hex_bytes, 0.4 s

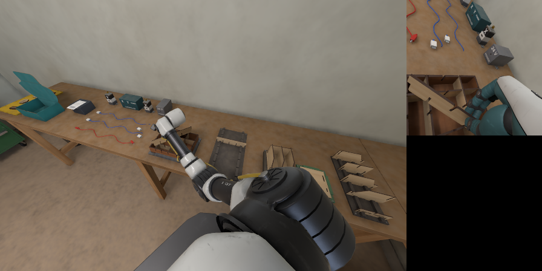R -190 578 562, -1 100 2, -51 -3 86, 0, tips 15 40 124, 24 54 125, 7 54 125, -10 42 56, -22 42 51. Base. Head -42 46. Camera 704, 0 73 69, 100 0 0

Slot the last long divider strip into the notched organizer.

8037FE8007EF7D8BB7FEE800800800800800800800800800800800800800800800800800800800800
